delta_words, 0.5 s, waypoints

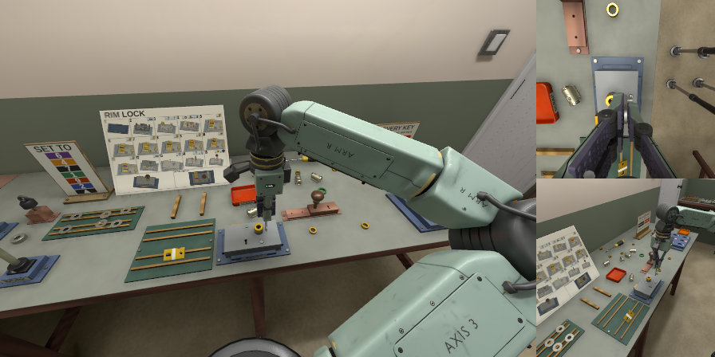R -3 351 315, 0 100 0, 16 0 -99, 3. Base. Camera 489, 0 61 79, 100 0 0

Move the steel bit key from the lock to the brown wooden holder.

R right 183 down 6 away 61 tipaway 0 close 3 B500500500
